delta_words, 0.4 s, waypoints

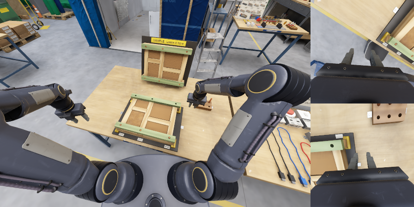R 268 620 450, 3 99 14, 97 1 -25, 25. L -421 541 294, 0 100 0, 98 0 20, 51. Base. Head 0 53. Camera 773, 0 80 61, 100 0 0

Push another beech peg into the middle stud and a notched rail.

R right 109 down 4 away 129 tipaway 5 tipright 2 L right 0 B500500500
